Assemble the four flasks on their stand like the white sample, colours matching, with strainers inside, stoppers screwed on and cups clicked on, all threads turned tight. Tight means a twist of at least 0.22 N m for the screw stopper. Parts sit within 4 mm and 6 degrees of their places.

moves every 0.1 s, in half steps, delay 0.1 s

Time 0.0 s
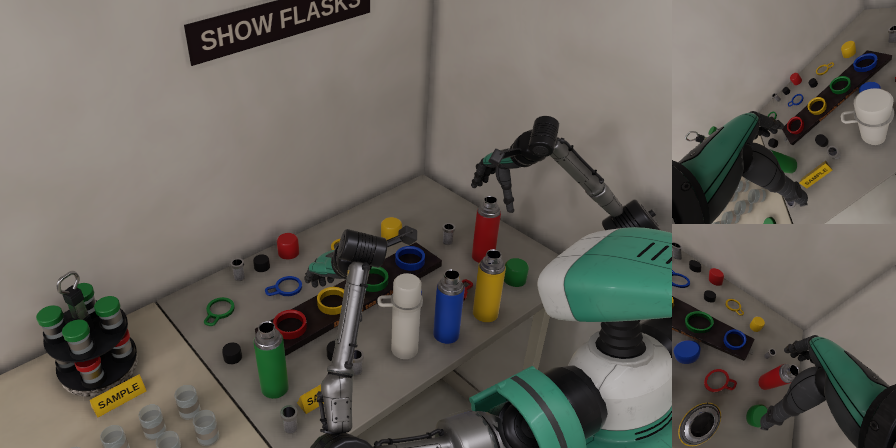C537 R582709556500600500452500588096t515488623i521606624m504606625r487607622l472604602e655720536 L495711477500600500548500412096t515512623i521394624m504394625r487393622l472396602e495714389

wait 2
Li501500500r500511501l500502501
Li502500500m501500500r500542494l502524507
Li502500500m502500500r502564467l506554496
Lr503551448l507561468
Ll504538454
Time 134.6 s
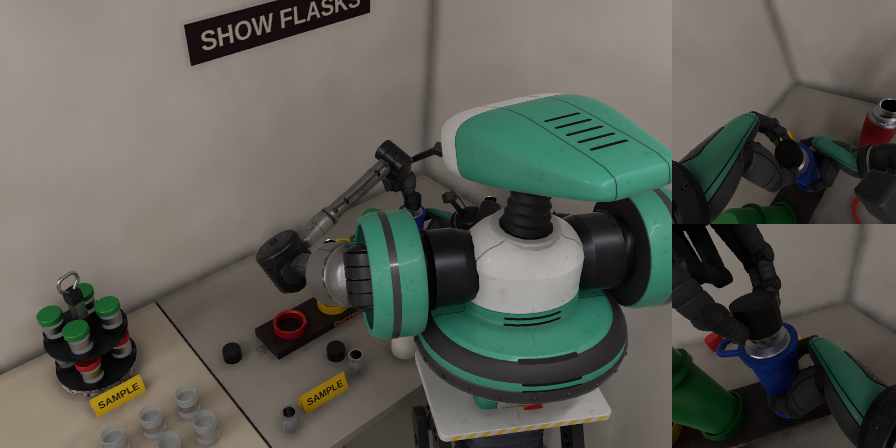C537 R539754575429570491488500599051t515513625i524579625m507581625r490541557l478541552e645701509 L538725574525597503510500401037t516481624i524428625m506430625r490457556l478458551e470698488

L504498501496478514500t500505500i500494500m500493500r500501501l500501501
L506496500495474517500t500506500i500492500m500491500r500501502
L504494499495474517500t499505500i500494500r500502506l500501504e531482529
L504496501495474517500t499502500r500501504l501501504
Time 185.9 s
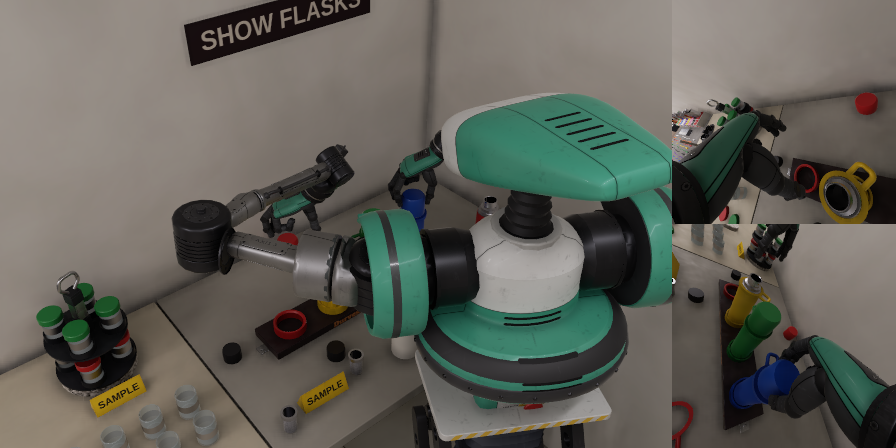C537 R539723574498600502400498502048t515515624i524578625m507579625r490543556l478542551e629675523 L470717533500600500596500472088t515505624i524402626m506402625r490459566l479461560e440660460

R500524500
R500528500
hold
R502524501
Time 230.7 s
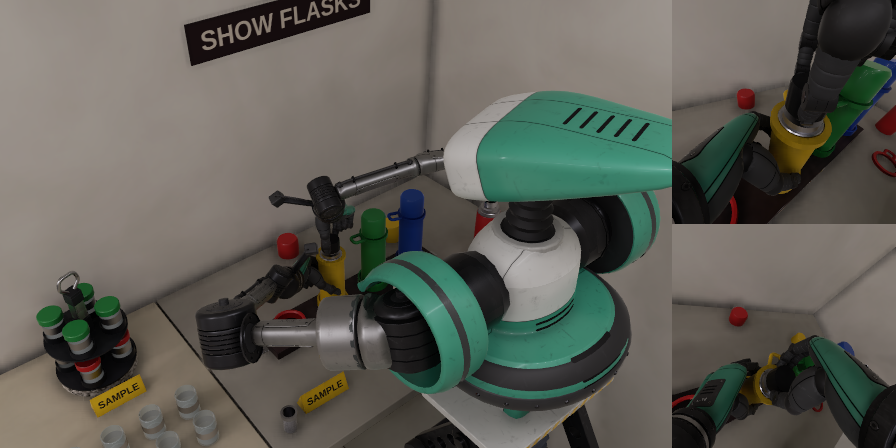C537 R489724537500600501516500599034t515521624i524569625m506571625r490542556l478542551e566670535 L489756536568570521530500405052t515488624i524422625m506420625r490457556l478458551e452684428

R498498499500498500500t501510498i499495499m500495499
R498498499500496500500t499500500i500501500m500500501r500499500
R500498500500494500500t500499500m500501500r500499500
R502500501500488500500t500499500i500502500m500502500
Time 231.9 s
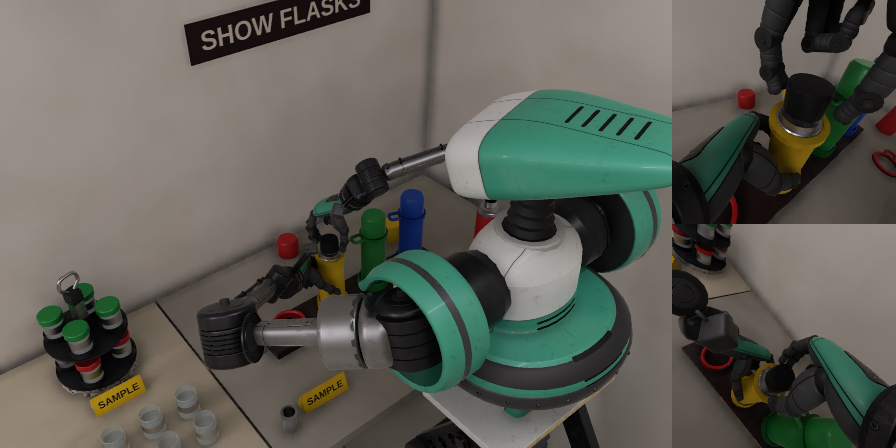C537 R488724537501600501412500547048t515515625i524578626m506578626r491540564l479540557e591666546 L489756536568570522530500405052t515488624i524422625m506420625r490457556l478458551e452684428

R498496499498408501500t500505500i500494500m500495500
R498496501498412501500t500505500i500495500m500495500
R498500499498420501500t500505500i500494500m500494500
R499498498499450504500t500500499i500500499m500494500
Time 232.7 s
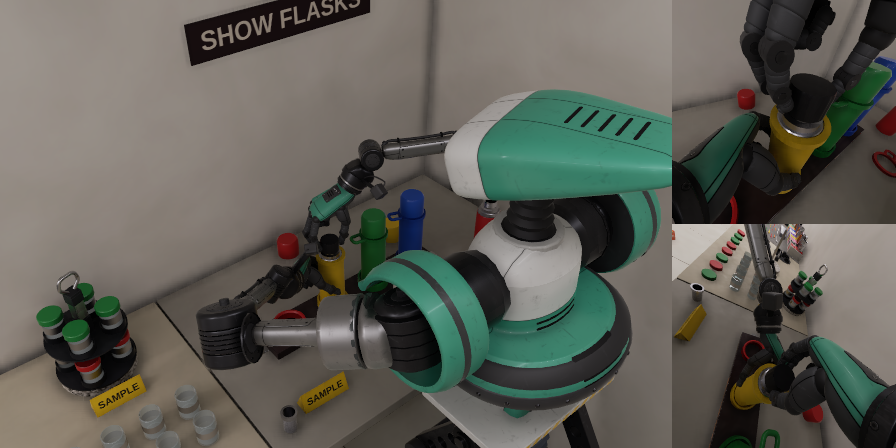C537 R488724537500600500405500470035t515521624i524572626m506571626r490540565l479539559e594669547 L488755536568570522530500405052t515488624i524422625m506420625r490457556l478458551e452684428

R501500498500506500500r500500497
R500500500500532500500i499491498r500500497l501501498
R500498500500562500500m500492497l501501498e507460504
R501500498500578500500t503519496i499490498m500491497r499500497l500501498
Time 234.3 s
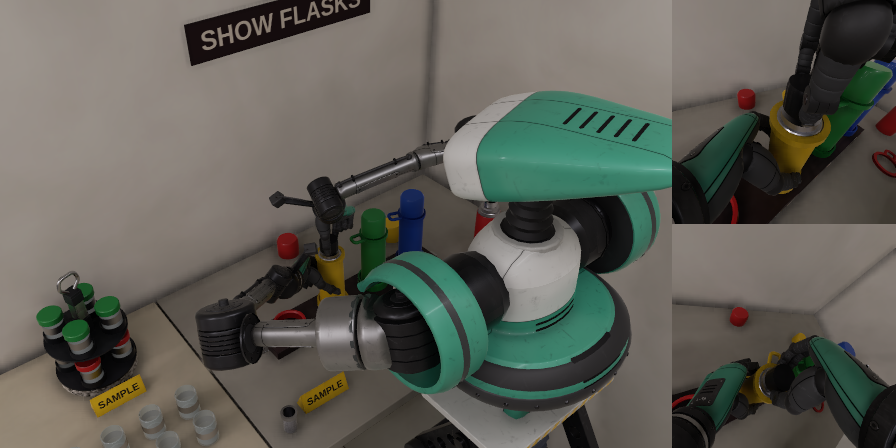C537 R488724536499600501516499599034t515521624i524571625m506570625r490543556l478541551e566665535 L488756536568570522530500405052t516488624i524422625m506421625r490457556l478458551e452684428

R500498500498498499500t503521495i499489498m500491497
R500498500500496500500t501510498i499495499m500496499 Lt501465492
R500498500500494500500t500499500i500501500m500501500
R500500500500488500500
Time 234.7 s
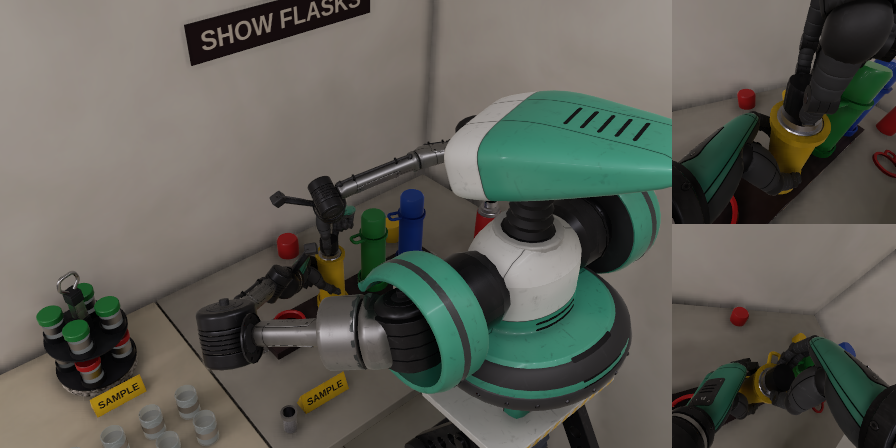C537 R489724537499600500514500599036t515520624i524572625m506570625r490543556l478541551e566665535 L488756536568570522531500405052t516488624i524422625m506421625r490457556l478458551e452684428

R498500499500452500500t500499500i500502500m500502500e533482522
R498500499500412500500t500499500i500502500m500502500
R500498500500390500500t499497500i500504500m500504500
R502498501500386500500t499493500i500507500m500509500r500500503l500499501e589486539
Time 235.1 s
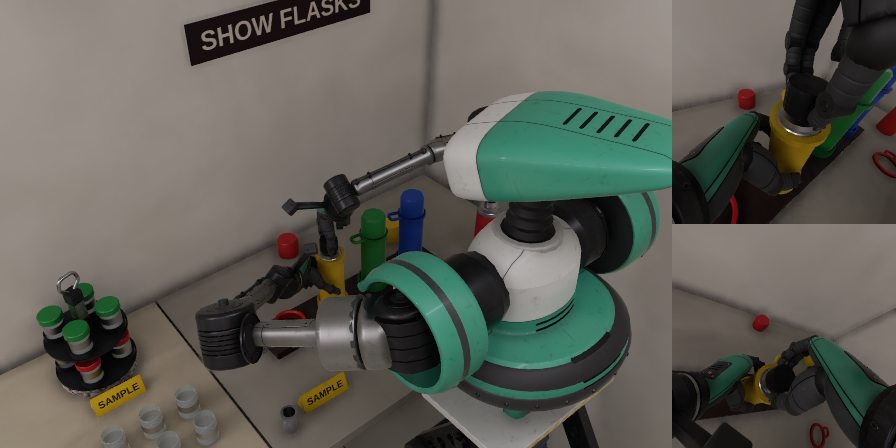C537 R488724537500600500472500596040t515518625i524574625m506573625r490543556l478541551e573662539 L488755536568570522531500405052t516488624i524422625m506421625r490457556l478458551e452684428

R502500499500386500500t500494500m500508500r500499504l500498505
R501500498499388502500t500496500m500505500r500498507l500499504
R499502496498396501500t500499500r500499504l500499503e558498516
R499498498498406501500r499501503l500500502
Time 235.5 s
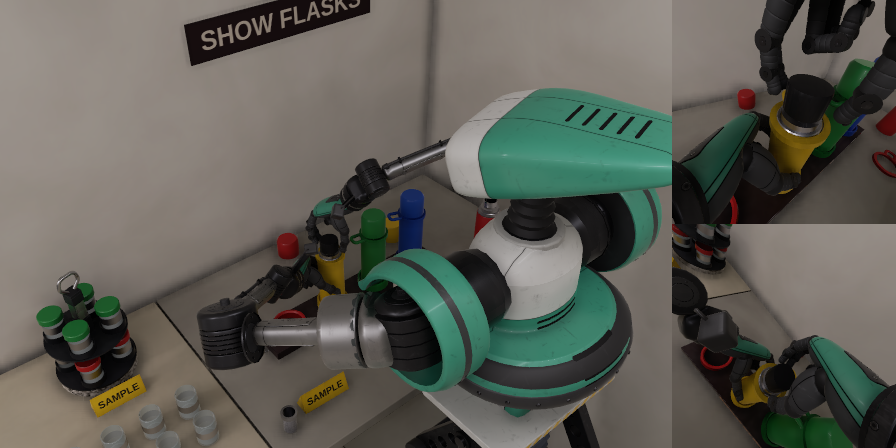C537 R488725536500600500408500539053t515512625i524580625m506581625r490541562l478540555e592660546 L488755536568570522531500405052t515488624i524422625m506421625r490457556l478458551e452684428

R498498499499412502500t500507500i500495500m500495500r500499504l501499504e517504505
R498496501499416502500t500506500
R499498502499418502500i500495500m500495500
R499498498498418501500t500505500i500495500m500495500
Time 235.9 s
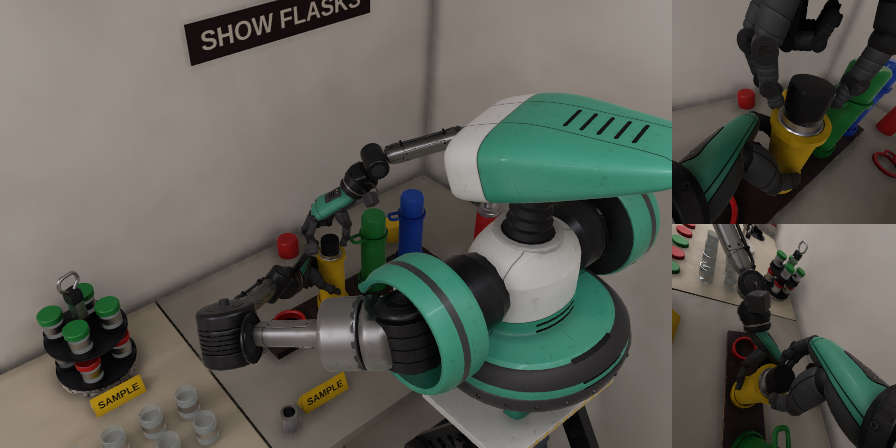C537 R488724537500600501401500487044t515517625i524576625m506577625r490540566l479539559e595661547 L489756536568570522531500405052t515488624i524422625m506420625r490457556l478458551e452684428

R499500498498418501500i500495500m500495500
R499500498499440502500t500505500i500495500m500495500e470526490
R501500498500472500500t500499500i499500500m500495500
Rt500509498i499497499m500497499r500500499 Lt500465491m500518495
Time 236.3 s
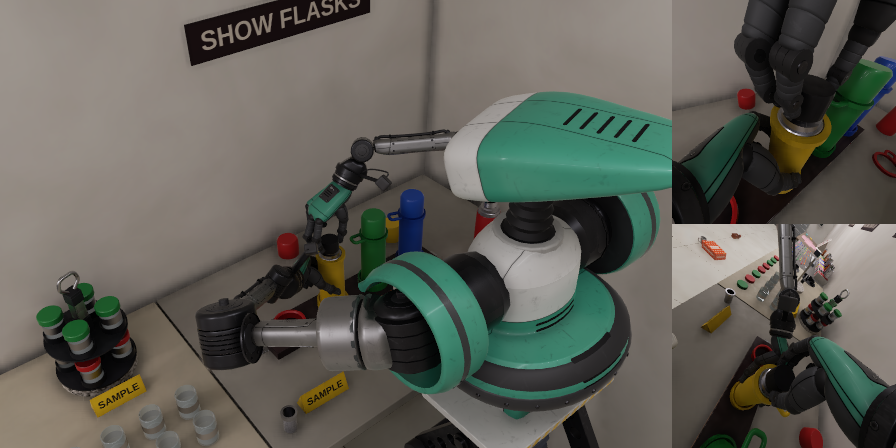C537 R488724536499600500418499443037t515519625i524571625m506572626r490540566l479539559e590670546 L488755536568570522531500405052t516488624i524422625m506421625r490457556l478458551e452684428

Rt501522495i499491498m500491497r500500497l500501498
R500500500t503535488i499485496m500486494l501500497
Rt503534488i499484496m500484494r500500497l501500497
R498500499500520500500t502534488i498483495m499483493r500500497l501500498
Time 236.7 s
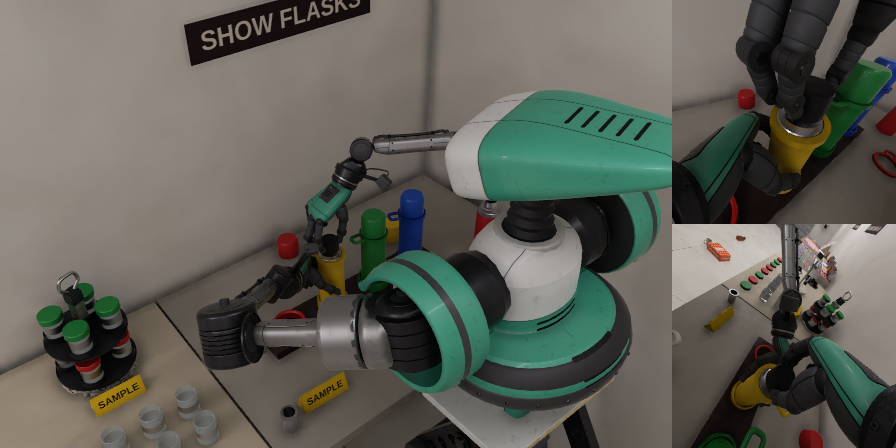C537 R488724536500600500418500442033t516523624i524571625m506572625r490540563l479539557e589669545 L488755536568570522531500405052t515488624i524422625m506421625r490457556l478458551e452684428

R498500499502552501500r500500497l500500498
R500500500502572501500r500500497l500500498e537458510
R502500501500578500500r500500497l500500498
R500500500500578500500
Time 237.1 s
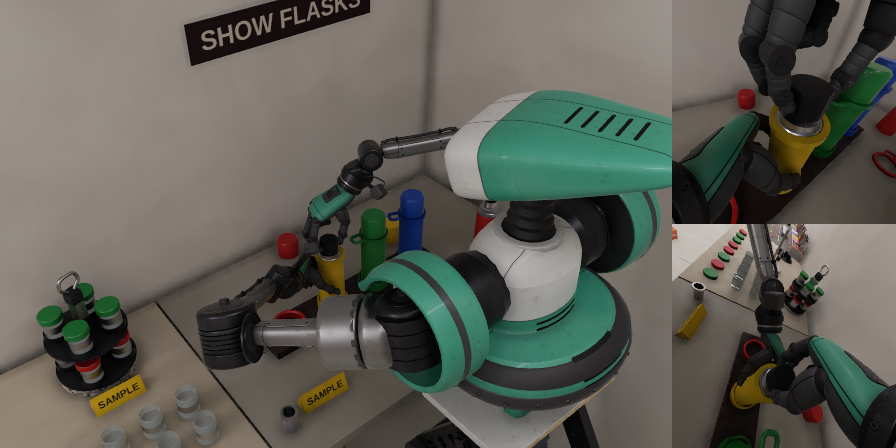C537 R488724536500600501403500475033t514523624i524571625m505572625r491540560l479539554e593665547 L488755536568570521530500405052t515488624i524422625m506420625r490457556l478458551e452684428

R498500499500582500500r500501498l500501498e502494501
R498500499500586500500e496538499
R498500501500594500500
R499498504500604500500t506533488r499501498l500501499
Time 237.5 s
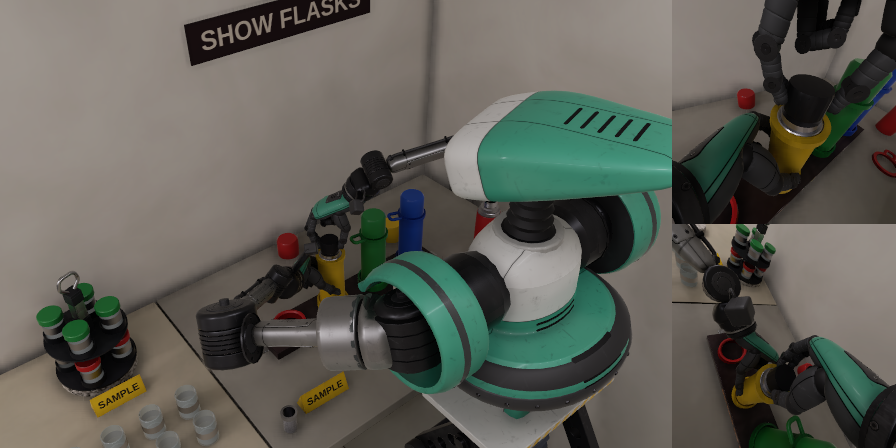C537 R488724536500600500406500534033t513523624i524570625m505572625r491541558l479540552e595663547 L489755536568570521530499405052t514488624i524422625m506420625r490457556l478458551e452684428

R499498502502598501500
R499498502502562501500t512533489m500482494r499501499l500501499
Lt504466493
R501498504500506500500t515534488i496485496r500502499
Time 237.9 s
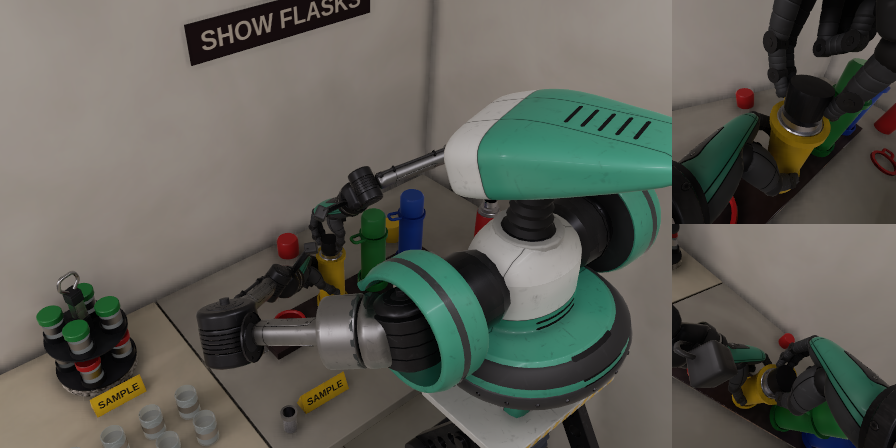C537 R488725536499600501436499577032t507523624i525568624m506572625r490541557l478541551e586666545 L489755536569570520529499404052t513487624i525421626m506419626r490457556l478458551e452684428

hold
Rt517534488
R499498502499512498500
R499498502499538498500t518534487m499482493 Lt506466492i497521495
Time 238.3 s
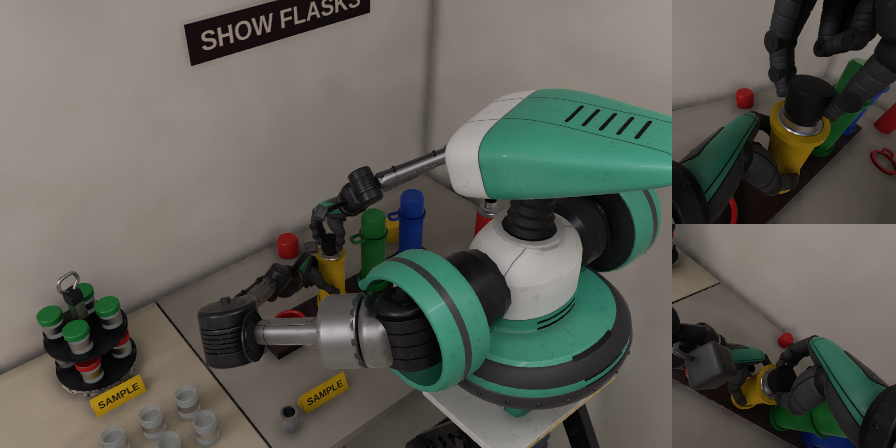C537 R488725537499600501437499577032t508523624i525569625m506572625r490543556l478541551e585666544 L489755536569570520529499404052t513487624i525421626m506419626r490457556l478458551e452684428

R502498501500554500500
R502498501500540500500t519535487
hold
Rt522536487 Lt508466492m499521494
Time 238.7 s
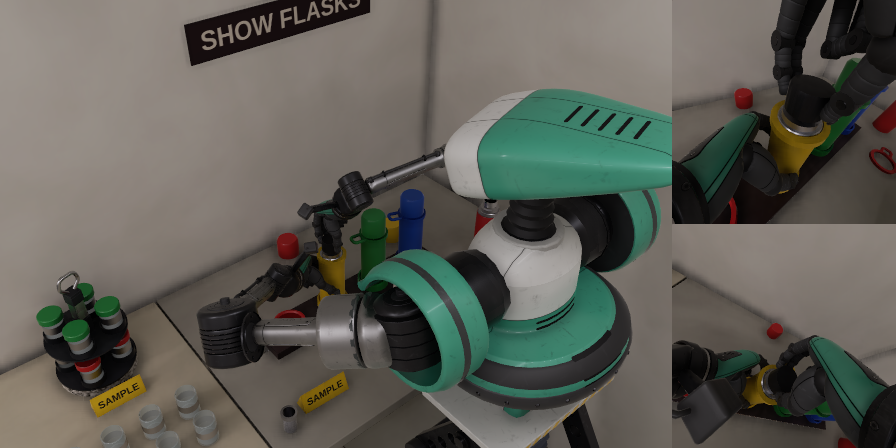C537 R488724536499600500458499591032t506522623i525568625m506572625r490543556l478541551e580667542 L489755536569570519528499404052t512487624i525421626m507419626r490457556l478458551e453684429

Rt523536487
Rt514525494i497490498m499488496 Lt506478497i498514498m499514497
Rt503506499i499497499m500497499 Lt501495500i499503500m499504500
R500500500501506498500t495500499i500499499m500501500 L488498497502496501500t498502500i500498500m500499500
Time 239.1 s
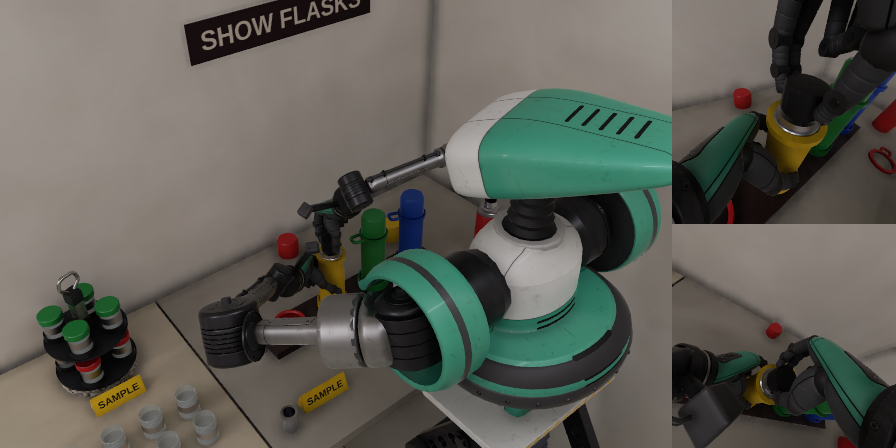C537 R488724537499600500458499591033t510522624i525569625m506572625r490543556l478541551e580667542 L490756536569570519528499404051t514486624i525422626m507418626r490457556l478458551e453684429

Rt497499499i500500499m500502500 Lt498502500i500498500m500499500
Rt498499500i500502500m500502500 Lt498502500i500498500m500499500
Rt500498500i500503500m500502500 Lt499502500i500498500m500498500
R501494498t502493500i499507501m500506500r500499502l500499501 L496496499t500506499i499496499m499495499r500501501l500501501
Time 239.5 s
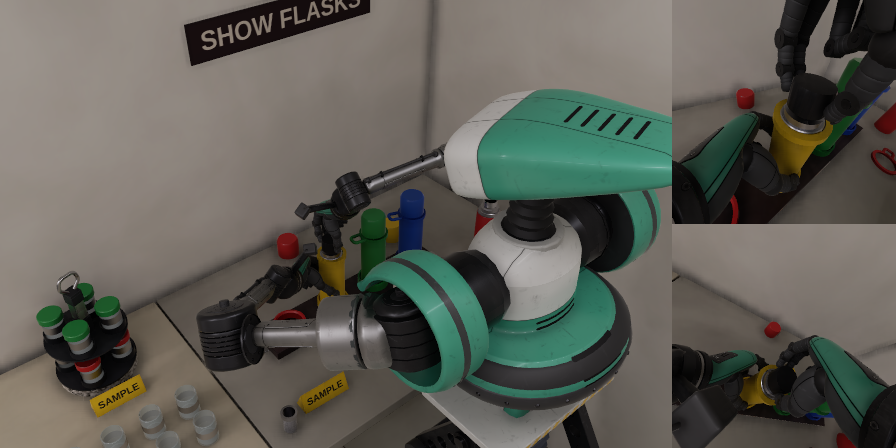C537 R488724537500600501460499592038t506519624i526571625m506575625r490543556l478541551e579667542 L488756535569570521529499404058t512490624i525417626m507416627r490457556l478458551e452684428

R502484499t505490500i499513500m500511500r500498504l500499503 L486486496t501510500i499490500m499490499r500501502l501502503
R503470497500498500500t506489501i499514501m500513500r500499503 L475472493500498500500t502510500i499489500m499490499r500502506l501502505
R506456493t505493501m500508500r500499506l501499505 L459454489m500495500r500501504e484468481
R511448489t504497500i499504500m500502500e509474505 L447444488500500500500m500499500r500503504e484464477
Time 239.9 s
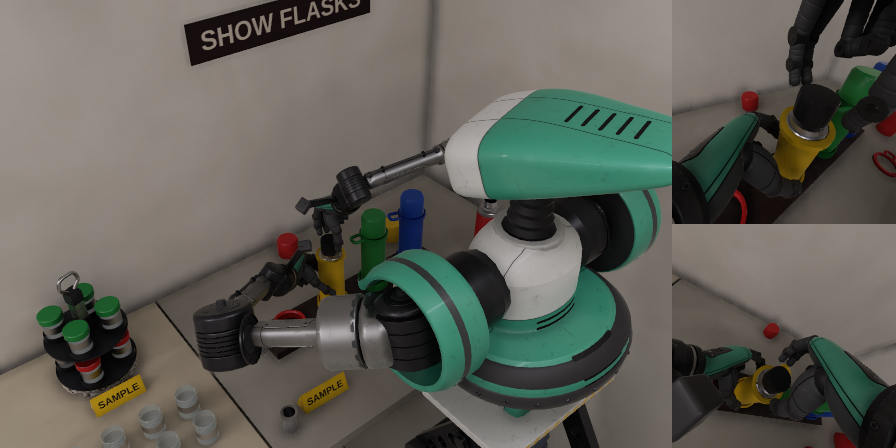C537 R489719536500600501460499592063t512508624i525585626m506587625r490541560l478540555e580665542 L483750534568570521530499405079t514500624i524406626m506406625r490459561l479461555e451681425

R522452479r500500504l500500503e513474506 L441438494t501500501r500502503l500500502
R530458475r500500502l500500502e519478507 L444438501499502502500r500501503
R532472475t501499500i500501500r500500502l500500502e519488507 L455450506t501500500l500500502
R526486480e515496506 L471470509r500500502l500500502
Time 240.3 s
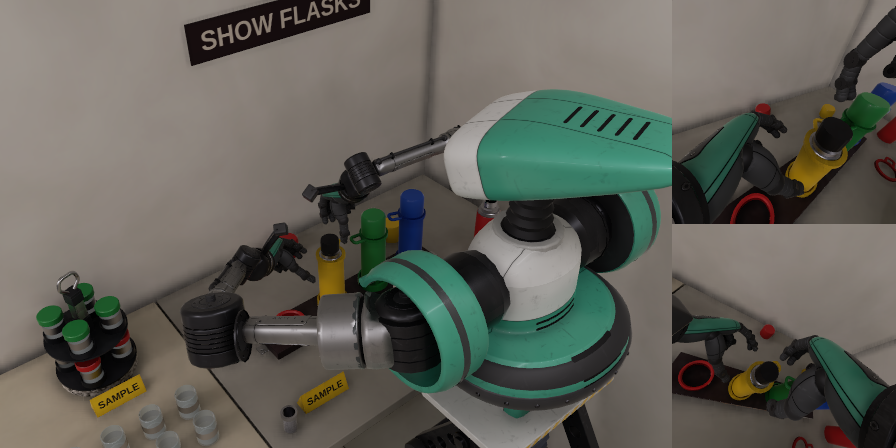C537 R493711532499600501460499592064t514507624i524586625m506587625r490541564l478540558e582661543 L473740534568571521530500405080t514500625i524406626m506406626r490461564l479461557e449675422

R513492491e506494502 L484484506499500502500r500499502
Rr500499501 L495494503
hold
hold
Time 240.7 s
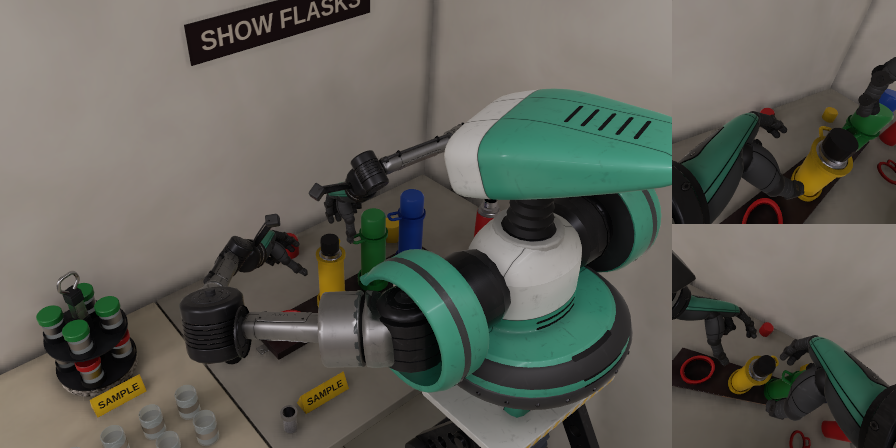C537 R496710530500600501460499592065t515506624i524587625m506587625r490540566l478540559e584660544 L470737535567571521530500405080t515501624i524406626m506406626r490460566l478461559e449673423

hold
R513496506t500502500i500499500m500499500
R529496516500498500500
R548494528t500510500i500495500m500496499r500500499
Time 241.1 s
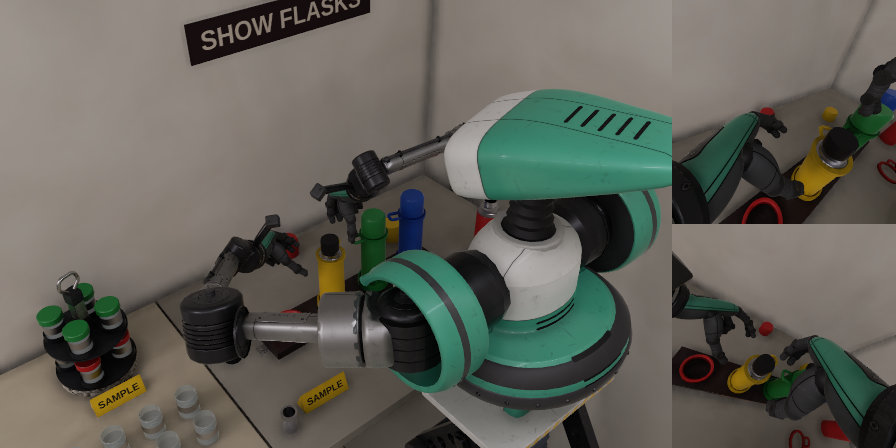C537 R497709531500600501460499591064t515507624i524587625m506586625r490540566l478540559e584660544 L470737535567571521530500405080t515501624i524406626m506406626r490460566l478461559e449673423

R564492538t500503500i500498500m500498500r500501500
R580492547500498500500t500506500i500497500m500497500
R593492553498496499500t500499500r500500501e615498513
R599494556t500499500e622496502
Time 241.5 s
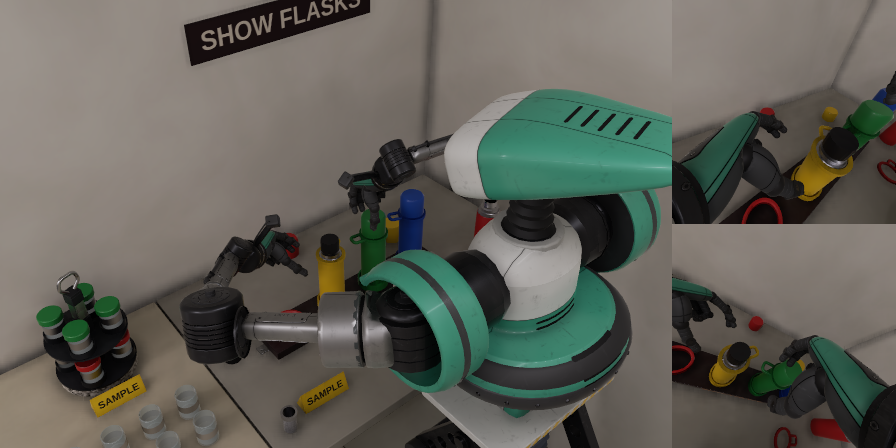C537 R511708539499600501458499591055t515513624i524583625m506583625r490541566l478540559e599661548 L470737535567571521530500405080t515501624i524406626m506406626r490460566l478461559e449673423

R598496558500498500500e622498492
R596492557500498500500
R599510556499498498500
R598504558500498500500
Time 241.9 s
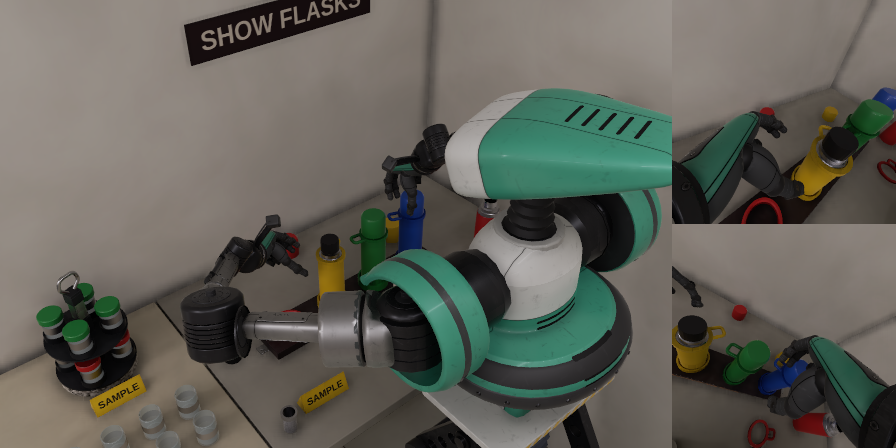C537 R532708551499600500456500590055t515512624i524582625m506582625r490540567l478540559e625660546 L470737535567571520530499405080t515501624i524406626m506406626r490460566l478461559e449673423

R598508558500496500500
R599512556
R599516556501498498500
R597518556501498498500
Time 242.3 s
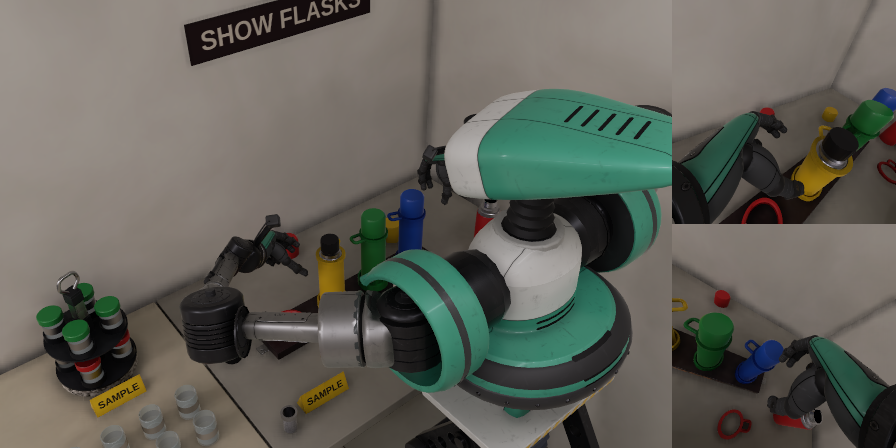C537 R553710563499600500454500589055t515512624i524582625m506582625r490540567l478540559e648662537 L470737535567571521530500405080t515501624i524406626m506406626r490460566l478461559e449673423

R594520557500498500500
R594524557500498500500
R595526555500498500500e551504441
R586526548500498500500e540506453
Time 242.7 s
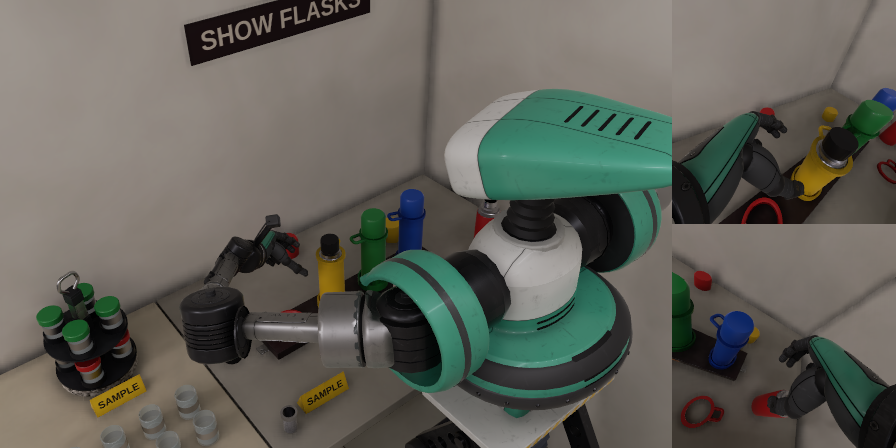C537 R573714575500600500453500588055t515512624i524582625m506582625r490540567l478540559e663663523 L470737535567571521530500405080t515501624i524406626m506406626r490460566l478461559e449673423

R573526543500498500500e531506463
R553522533e519500474
R536522520e512498485
R518514509e506500493
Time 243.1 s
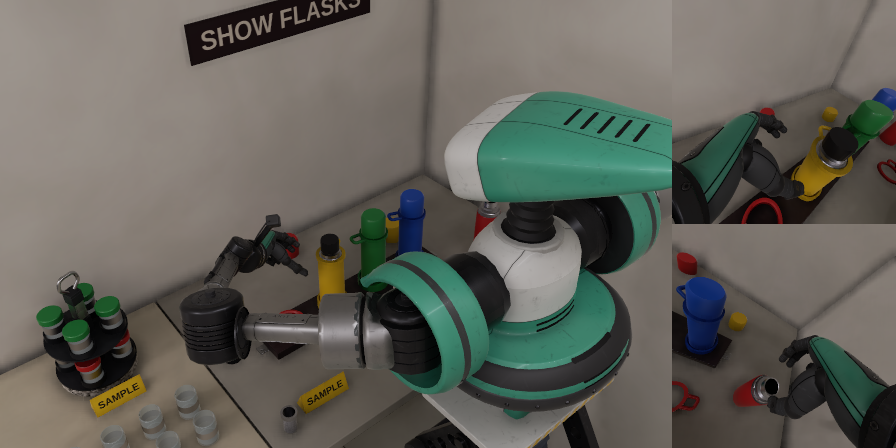C537 R587720583500600500452500588055t515512624i524582625m506582625r490540567l478540559e670664515 L470737535567571521530500405080t515501624i524406626m506406626r490460566l478461559e448674423

Re501502498
R500500500
hold
hold
R499508498
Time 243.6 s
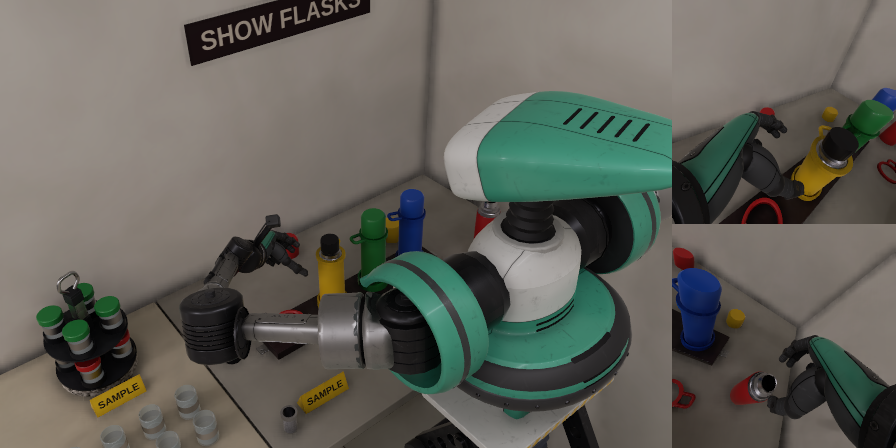C537 R588721584500600500452500588055t515512624i524582625m506582625r490540567l478540559e670664514 L470737535567571521530500405080t515501624i524406626m506406626r490460566l478461559e448674423

R497520495t500503500i500497500m500497500
R497532495t500504500i500498500m500498500r500500499
R497538497t501511499i500495499m500495499r500500497l501500499
R499538498501500498500t500504500i500496500m500496500r500500499l501499501
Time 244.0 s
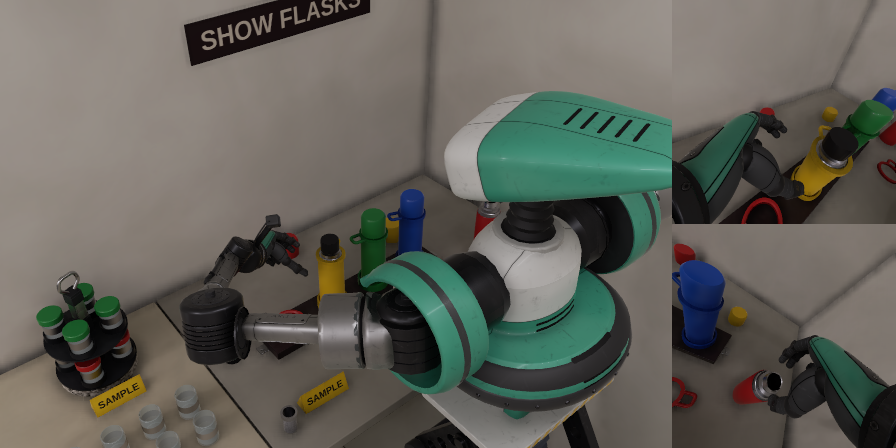C537 R588726583500600500452500588050t515515624i524580625m506580625r490540566l478540559e670664514 L470737535567571521530500405080t515501624i524406626m506406626r490460566l478461559e448674423

R499532498t500504500i500495500m500495500r500500501
R500520500t499502501i500496501m500496501
R500510500i500495500m500495500
Rt500503500i500495500m500495500
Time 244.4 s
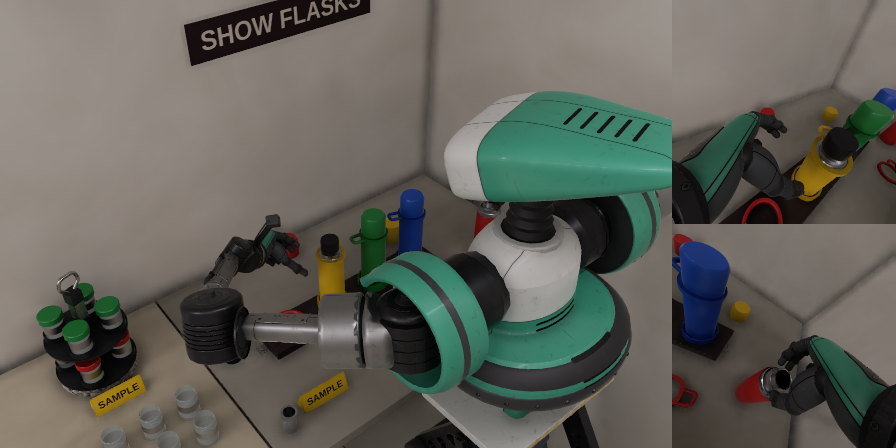C537 R588732583501600500452500588038t515521625i524574626m506574625r490540566l479539560e669664516 L470737535567571521530500405080t515501624i524406626m506406626r490460566l478461559e448674423

R500500500t500504500i500494500m500495500
Rt500505500i500495500m500495500
Ri500495500m500495500
Rt500499500i500495500m501500500
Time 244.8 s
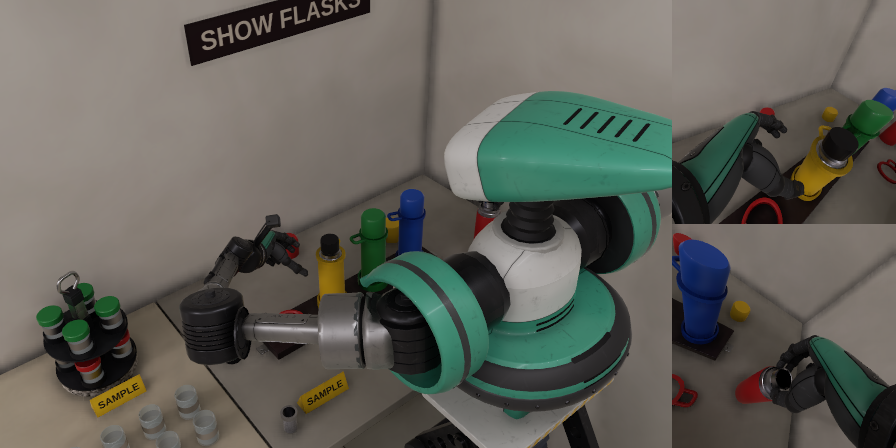C537 R588732583501600500452500588029t515524625i524568626m506569626r490540566l479539560e669664516 L470737535567571521530500405080t515501624i524406626m506406626r490460566l478461559e448674423

Rt500502500i500499500m500499500
Rt501513497i499495499m500494498r500500498l500501498
R500502500t502523494i499492497m500490496r500500497l500500497
Ri499491497m500489496
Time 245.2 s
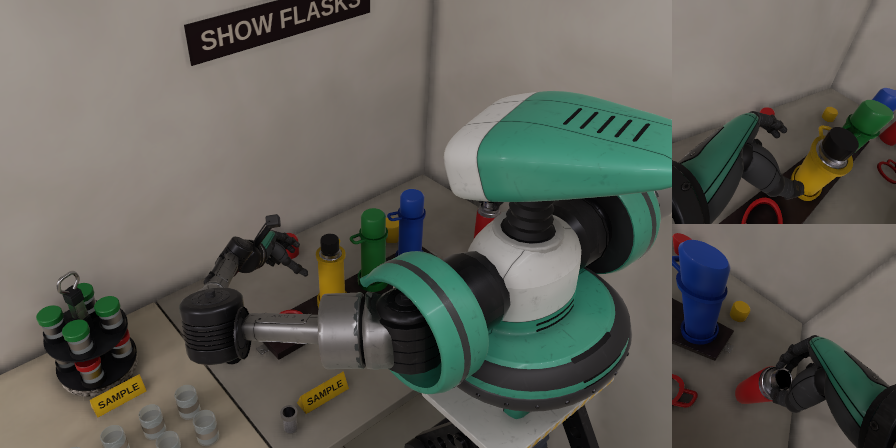C537 R588732583501600500452500588027t515525624i524566626m506568625r490540565l479539558e669664516 L470737535567571521530500405080t515501624i524406626m506406626r490460566l478461559e448674423

Rt502521494i499490497r500500497l501500497
Rr500500497
R500500500r500500497l501501497
Rr500500497 L500492500
L498478499
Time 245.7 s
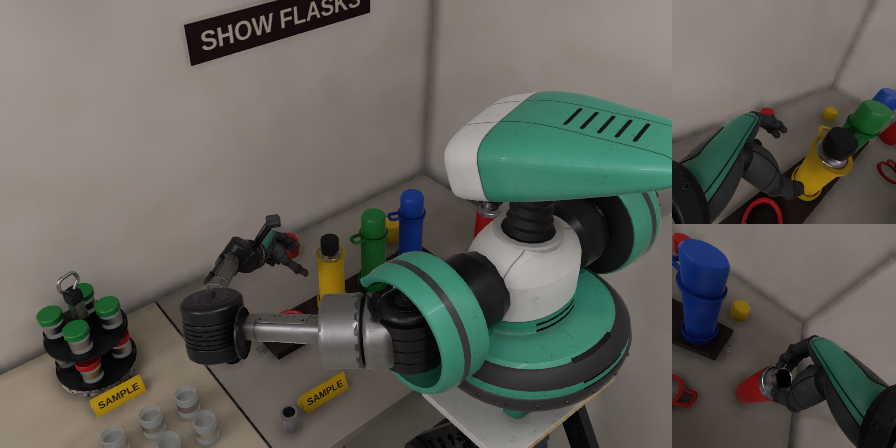C537 R588732583501600500452500588026t515526624i525566625m506568625r490540561l479540555e669664516 L470737535567571521530500405080t515501624i524406626m506406626r490460566l478461559e448673423

R500494500r500501497l500500498 L493462496
R499482498 L486450490
R493462496 L473448478
R486442492t502524493i498489497m499488496r499501498l500501499 L458454466
